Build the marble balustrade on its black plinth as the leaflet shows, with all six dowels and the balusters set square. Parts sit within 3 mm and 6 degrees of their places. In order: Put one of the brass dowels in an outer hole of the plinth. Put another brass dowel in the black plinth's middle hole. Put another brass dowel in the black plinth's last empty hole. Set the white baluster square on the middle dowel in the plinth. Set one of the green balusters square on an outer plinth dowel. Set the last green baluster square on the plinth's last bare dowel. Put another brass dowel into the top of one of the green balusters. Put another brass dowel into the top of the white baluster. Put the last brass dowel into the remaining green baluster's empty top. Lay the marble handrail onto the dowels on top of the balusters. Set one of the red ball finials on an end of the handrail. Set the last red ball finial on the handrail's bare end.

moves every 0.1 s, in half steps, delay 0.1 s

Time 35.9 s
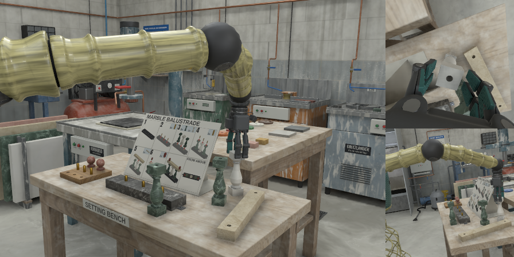C510 R541585583500600500527500404069e512491471

R497508499500500500460
R498502501500500500460
R498502501500500500460
R500502500500500500460
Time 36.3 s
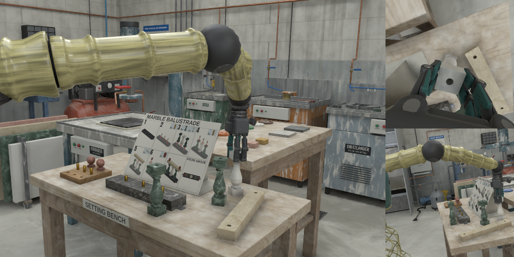C510 R541586583500600500527500404046e512491472

R500502500500500500490
R500502500500500500490
R500500500500500500490
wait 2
R497472499
R497442499e502476484
R493408499502496499500e502460479
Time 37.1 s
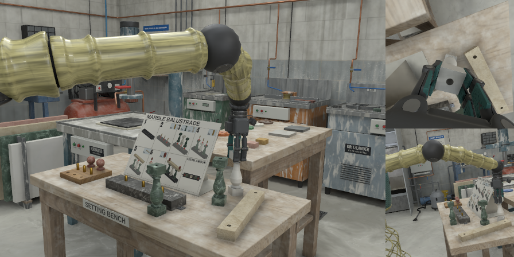C510 R541583583500600500527500404046e512489471

R484388498502492499500e500450480
R474384496500488500500e498446475
R462392493500484500500e498446475
R448404490500484500500e498450470
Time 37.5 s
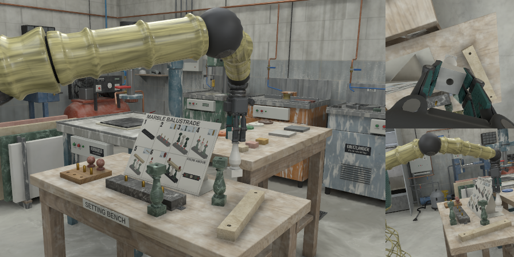C510 R537562582500600500534500406046e512478465

R433416486500484500500
R416434483500482500500
R404450481500482500500e500468470
R398470482500482500500e501480473
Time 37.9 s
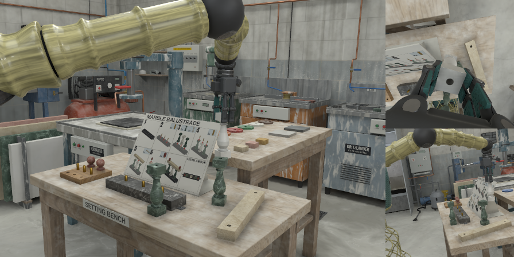C510 R519545578501600500547500412046e511469459

R396484483501482502500
R394498483501482502500
R391506487500482500500e497490499
R391514491498482501500e496498511
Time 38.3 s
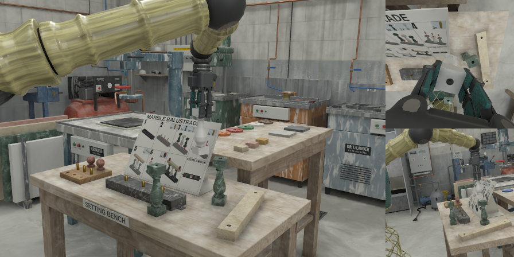C510 R496545574501600500559500419046e511466456

R394518497499482503500e494498520
R396526502499482503500e490498531
R397530510500482500500e486500543
R404542521500484500500e485510555
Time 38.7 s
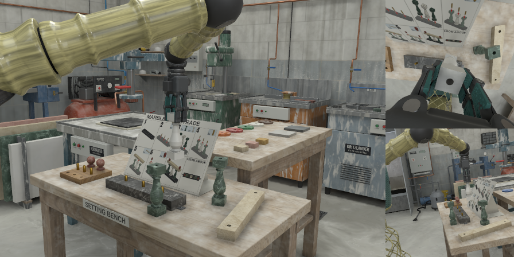C510 R477550574500600500568500427046e509466463

R415550526500484500500
R442558523500484500500
R469556514500488500500e494526536
R487540506501494502500
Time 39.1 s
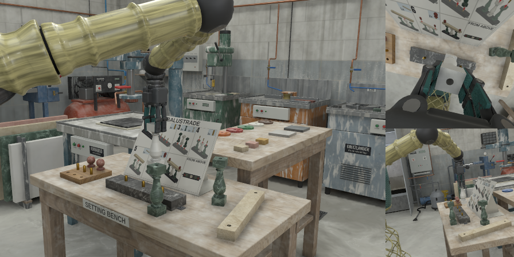C510 R461563579501600500576500435046e506470474

R497522499
R499506498
hold
hold
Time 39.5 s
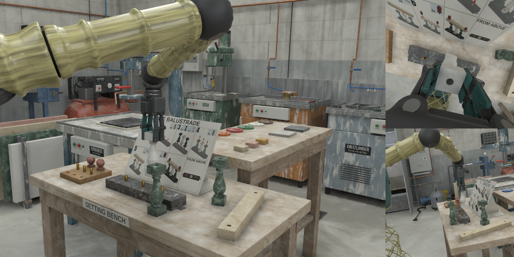C510 R461568580500600500577500436046e507472474

hold
R481500491
R462504484500498500500
R457506482
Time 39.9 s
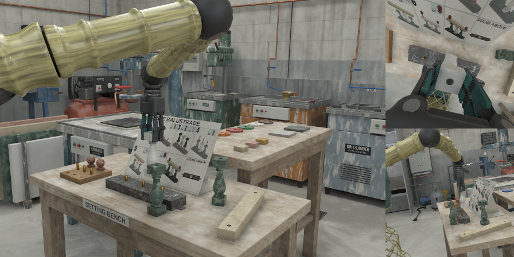C510 R457569578500600500577500437046e506471475

R465508485e497504508
R479512492e501512506
R492518497
R499522498
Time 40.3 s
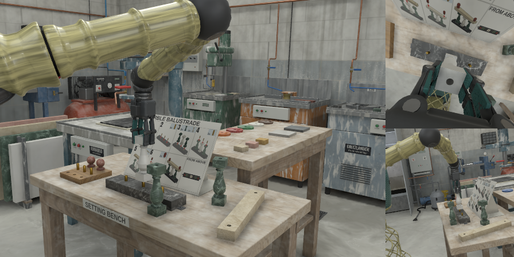C510 R452572576500600500578500437046e506473476

R499524498
R500520500
R500516500
R500508500
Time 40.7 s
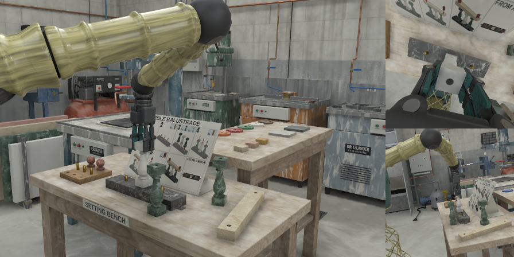C510 R452577576499600500578501437046e506475477

hold
R499504498
hold
R500496500
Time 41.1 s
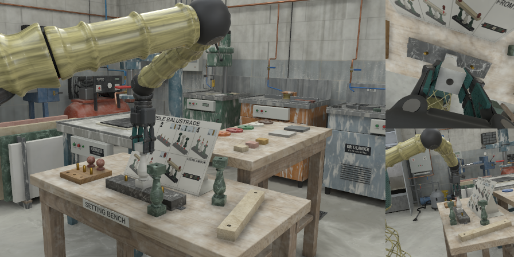C510 R452577576500600500578500437046e506474478

hold
hold
hold
R500500500500500500520
hold
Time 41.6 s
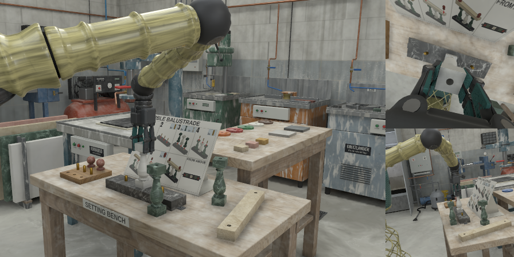C510 R452577576499600500578501437046e506474477

hold
hold
hold
R497484499
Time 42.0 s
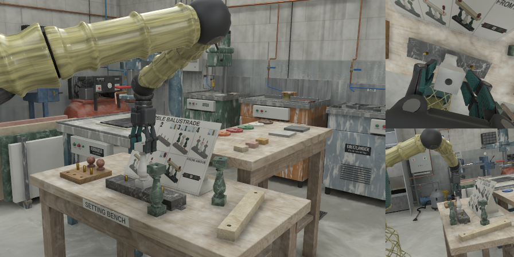C510 R452577576499600500578501437066e506474477

R497464499
R500444496e501476482
R503436488500500500503e502472475
R515436465500502500500e511472451
